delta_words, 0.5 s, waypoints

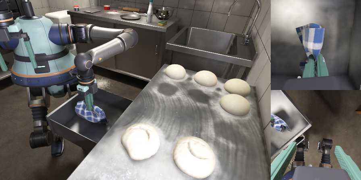R -389 276 504, 0 100 0, -95 0 -31, 80. L -183 503 554, -1 100 0, -39 0 -92, 4. Camera 626, 3 58 81, 100 -5 0

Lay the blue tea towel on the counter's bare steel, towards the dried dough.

R up 1 tipaway 0 L right 60 up 197 away 12 tipnear 1 cw 1 tipright 2 close 4
